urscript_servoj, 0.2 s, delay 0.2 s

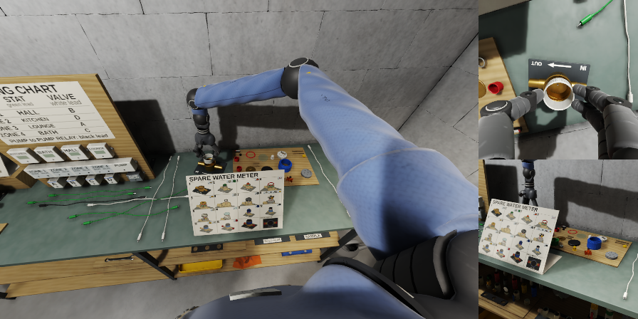R joints 91 17 -110 77 -70 5 90, 871 -46 116, 0 0 -100, 48 88 1, 50, tips 0 -37 176, 15 35 178, -15 36 178. Torso joints 836. Base. Head -16 46. Camera 136 -26 832, 66 -19 -72, -28 -96 0
servoj([1.5844, 0.3006, -1.9235, 1.3491, -1.2263, 0.0805, 1.5635])
rq_move(171)
set_thumb([0.000, -0.037, 0.176])
set_index([0.015, 0.035, 0.178])
set_middle([-0.015, 0.036, 0.178])
set_torso([0.836])
set_base([0.000, 0.000, 0.0000])
set_head([-0.2790, 0.8026])

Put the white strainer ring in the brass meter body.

servoj([1.5573, 0.2956, -1.9304, 1.3233, -1.2073, 0.0674, 1.5465])
rq_move(195)
set_thumb([0.000, -0.028, 0.174])
set_index([0.015, 0.028, 0.177])
set_middle([-0.015, 0.028, 0.177])
set_base([0.000, 0.000, -0.0002])
set_head([-0.2767, 0.8032])
